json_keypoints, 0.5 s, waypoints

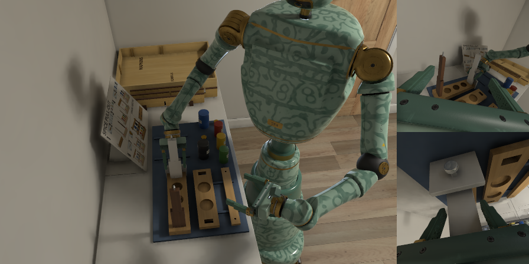R 348 -335 118, 55 44 -71, -63 78 0, 68. L 455 20 330, 0 -99 -11, -100 0 -1, 110. Base. Camera 1071 305 1250, -58 -41 -70, -55 84 -3
{"right": {"points": [282.1, -388.1, 202.9, 375.6, -369.8, 117.6, 320.4, -300.8, 117.7]}, "left": {"points": [454.3, 138.9, 343.2, 389.6, 19.5, 329.9, 519.6, 19.7, 330.7]}, "base": [0.0, 0.0, 0.000]}

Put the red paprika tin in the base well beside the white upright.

{"right": {"points": [239.6, -431.9, 237.6, 328.0, -414.0, 146.9, 261.8, -356.4, 136.8]}, "left": {"points": [454.1, 138.9, 343.4, 389.4, 19.5, 330.0, 519.4, 19.7, 330.8]}}
